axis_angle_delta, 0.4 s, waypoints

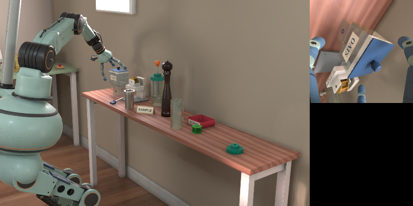R 597 482 160, 57 0 -82, 82 1 57, 142, tips 0 -79 146, 69 40 147, -70 40 147. Base. Camera -609 -1684 649, 55 79 -27, 82 -57 0

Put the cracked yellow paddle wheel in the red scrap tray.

position: 2.4 -6.2 3.7; rotation: -0.03 1.00 -0.09 5.5; thumb: 0.0 0.0 0.0; index: 0.1 0.0 0.1; middle: 0.0 0.0 0.0
base: 0.0 0.0 0.0
